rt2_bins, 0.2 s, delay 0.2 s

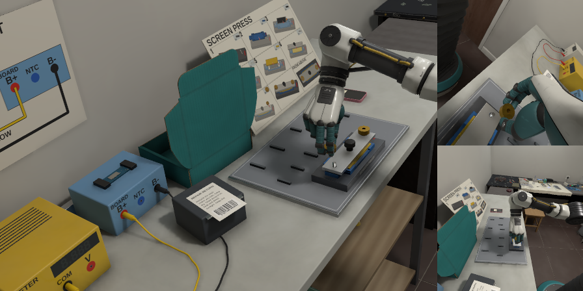R 479 -344 108, 2 0 -100, 2 100 0, 21, tips 15 29 124, 24 65 126, 6 64 125, -10 43 56, -22 42 51. Base. Camera 167 634 771, 45 -72 -53, -88 -46 -12

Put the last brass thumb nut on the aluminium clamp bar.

0 128 128 128 128 127 130 239 128 128 128 128 128 128 128 128 128 128 128 128 128 128 128 128 128 128
